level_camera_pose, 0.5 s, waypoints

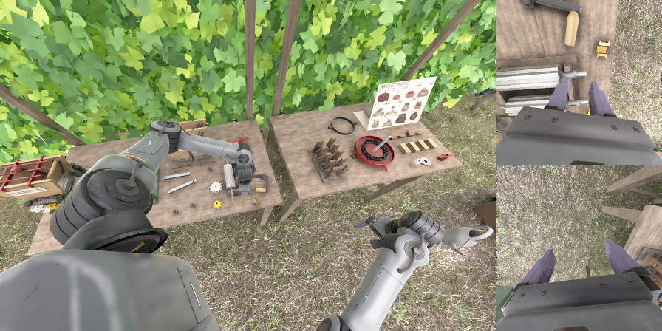R 465 681 76, 0 100 0, -54 0 84, 94. L -16 825 326, 0 100 0, -6 0 -100, 39. Base. Head 57 60. Camera 904, 0 87 50, 100 0 0
R616670269500600500446500584094 L496706332500600500494500400039 B500500500 E500500

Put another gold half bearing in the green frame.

L511716321500600500504500400042
